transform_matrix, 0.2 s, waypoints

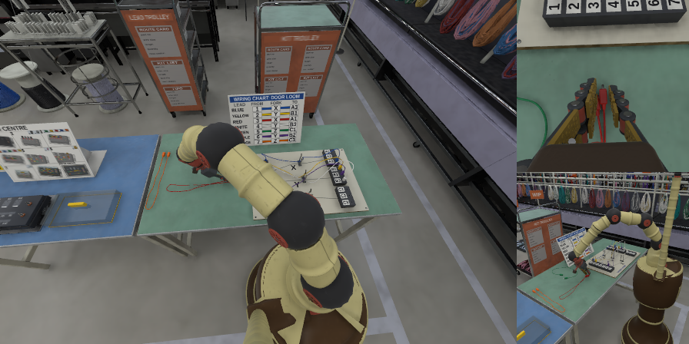R 569 214 45, -6 -55 -83, -99 12 0, 19. Base. Head -13 57. Camera 47 182 895, 52 -12 -84, -22 -98 1
matrix: -0.101 -0.993 -0.065 0.569 -0.825 0.120 -0.552 0.214 0.556 -0.002 -0.831 0.045; gripper: 0.019
base: 0.000 0.000 0.000
head: -0.219 0.999

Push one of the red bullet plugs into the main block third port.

matrix: -0.100 -0.993 -0.065 0.574 -0.826 0.119 -0.551 0.213 0.555 -0.002 -0.832 0.039
